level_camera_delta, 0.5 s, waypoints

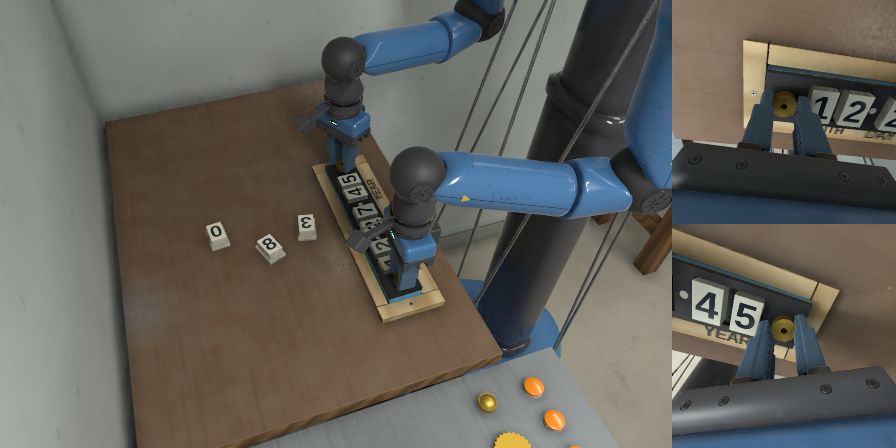R 11 730 818, 0 100 -1, -75 0 67, 24. L 108 729 540, 0 100 0, -28 0 96, 24. Base. Camera 782, 0 75 67, 100 0 0

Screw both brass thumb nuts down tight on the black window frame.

R500500500500500500515 L500500499500500500515 B500500500
